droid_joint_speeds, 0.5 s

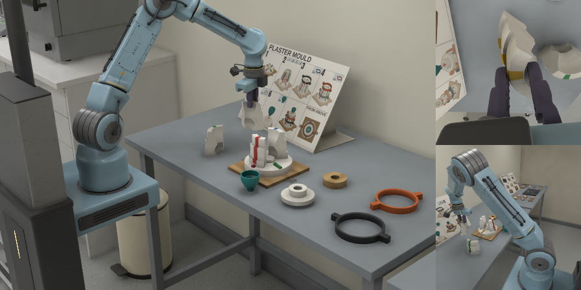R joints -14 36 -35 95 6 67 27, 581 -88 1015, 0 0 -100, -97 -26 0, 20. Torso joints 533. Base. Camera -694 -1514 1714, 56 72 -41, 78 -63 -4

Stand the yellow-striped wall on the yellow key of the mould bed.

[0.32, -0.41, 0.29, 0.21, -0.41, 0.07, -1.32, 1.00, 0.000, 0.000, 0.000, 0.000]
